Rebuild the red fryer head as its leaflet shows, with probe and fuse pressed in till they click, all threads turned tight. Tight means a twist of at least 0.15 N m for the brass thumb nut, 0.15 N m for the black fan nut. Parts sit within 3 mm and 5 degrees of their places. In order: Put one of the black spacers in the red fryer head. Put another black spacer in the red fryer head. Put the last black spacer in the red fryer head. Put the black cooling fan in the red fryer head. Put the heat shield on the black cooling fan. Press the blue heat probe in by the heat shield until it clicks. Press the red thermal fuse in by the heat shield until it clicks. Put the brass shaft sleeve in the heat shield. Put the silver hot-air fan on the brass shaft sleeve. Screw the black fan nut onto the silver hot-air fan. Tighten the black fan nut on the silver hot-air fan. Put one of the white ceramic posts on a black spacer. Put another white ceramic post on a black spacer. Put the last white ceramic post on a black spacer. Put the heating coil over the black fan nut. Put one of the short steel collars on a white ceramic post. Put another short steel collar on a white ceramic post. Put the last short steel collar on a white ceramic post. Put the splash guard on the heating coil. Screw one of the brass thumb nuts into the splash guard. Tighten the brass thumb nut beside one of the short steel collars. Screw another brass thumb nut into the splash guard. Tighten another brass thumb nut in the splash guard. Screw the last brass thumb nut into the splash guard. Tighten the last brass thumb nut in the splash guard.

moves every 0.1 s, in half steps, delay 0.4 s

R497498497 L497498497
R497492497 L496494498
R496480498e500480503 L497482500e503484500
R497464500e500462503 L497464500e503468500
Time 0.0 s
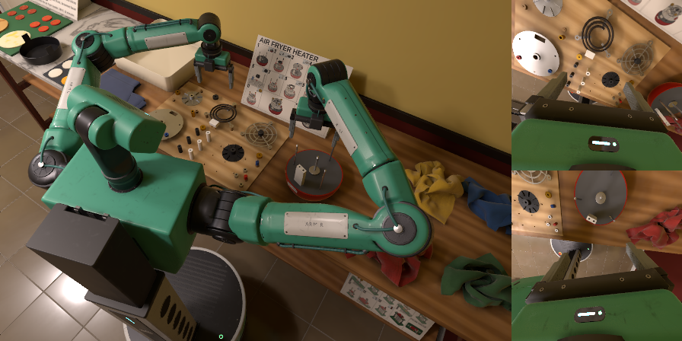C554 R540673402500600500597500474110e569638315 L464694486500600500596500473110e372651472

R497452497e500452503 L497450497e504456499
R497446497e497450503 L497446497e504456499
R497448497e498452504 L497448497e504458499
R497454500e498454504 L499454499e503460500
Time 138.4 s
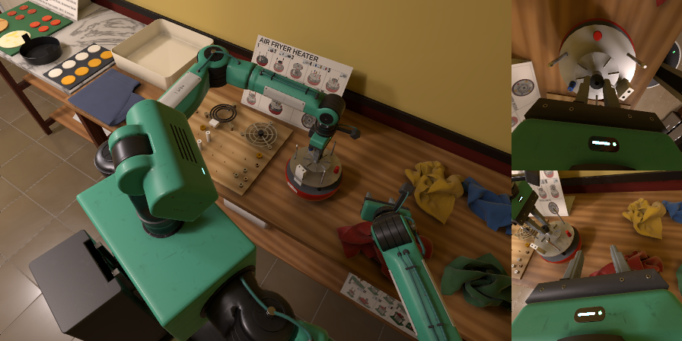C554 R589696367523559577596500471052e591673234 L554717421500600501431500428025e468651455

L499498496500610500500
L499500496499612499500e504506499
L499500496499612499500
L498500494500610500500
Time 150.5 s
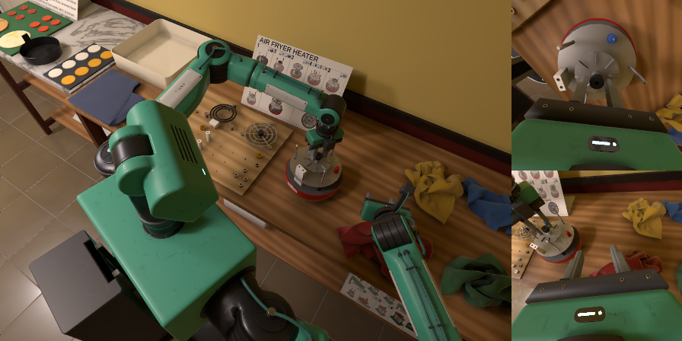C554 R589696367523559577596500471052e591673234 L555718421499600499585501552034e469645453

L497498500500500500466
hold
hold
hold
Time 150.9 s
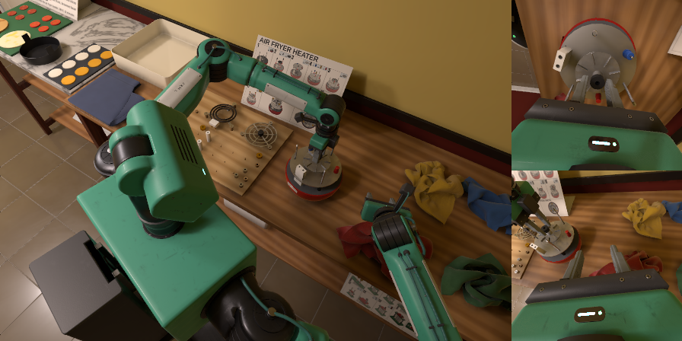C554 R589696367523559577596500471052e591673234 L555718421500600499558501582034e469645453

L496498498500508500500
L496498498500546500500e506502498
L496498498500588500500
L496498498500610500500
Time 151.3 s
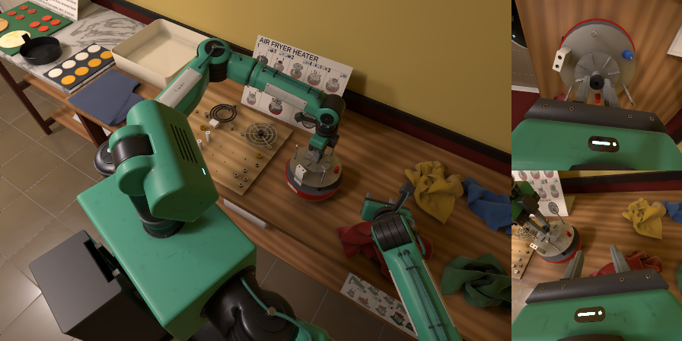C554 R589696367523559577596500471052e591673234 L555718421500600499557501582026e469645453

L496498498500614500500e503514500
L497498500500614500500
L499498499500614500500e504510499
L499498499500614500500
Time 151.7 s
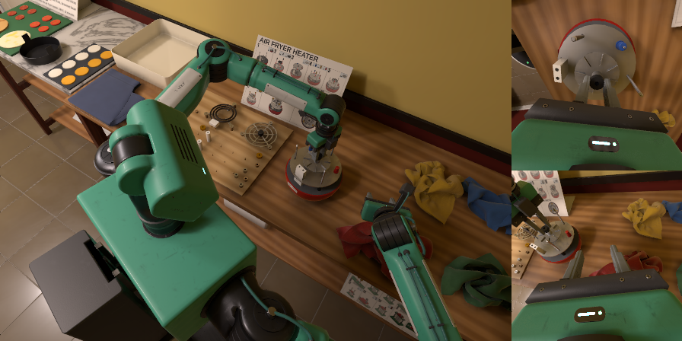C554 R589696367523559577596500471052e591673234 L555718421500600499591501542026e469646454

L499498499501614501500
L499498499501614501500e504512499
L499498499500614500500
L499498499500614500500e506504498
